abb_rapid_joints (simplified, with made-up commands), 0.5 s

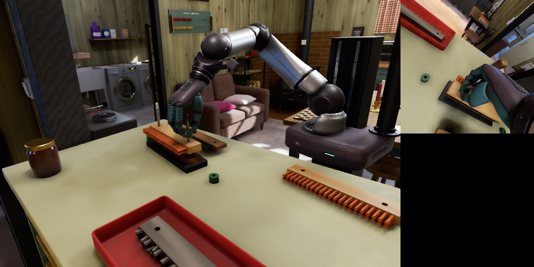R joints 74 52 93 99 -70 53 31, 568 -102 1059, 0 0 -100, 100 0 0, 17, tips 16 31 124, 22 64 125, 4 62 125, -12 59 122, -28 60 110. Torso joints 655. Base. Camera 916 449 1294, -54 -77 -35, -81 59 -4
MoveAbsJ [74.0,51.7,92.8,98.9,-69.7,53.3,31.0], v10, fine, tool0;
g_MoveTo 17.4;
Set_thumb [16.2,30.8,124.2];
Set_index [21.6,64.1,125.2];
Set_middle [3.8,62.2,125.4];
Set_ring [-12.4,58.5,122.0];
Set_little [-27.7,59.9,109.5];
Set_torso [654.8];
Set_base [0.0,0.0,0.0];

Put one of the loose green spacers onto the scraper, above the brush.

MoveAbsJ [73.8,52.6,91.0,100.6,-71.8,51.3,32.6], v40, fine, tool0;
g_MoveTo 2.2;
Set_thumb [16.8,41.3,121.2];
Set_index [21.1,57.4,123.3];
Set_middle [4.1,57.1,123.5];
Set_little [-27.7,59.8,109.5];
Set_torso [655.7];
Set_base [0.1,0.0,0.0];
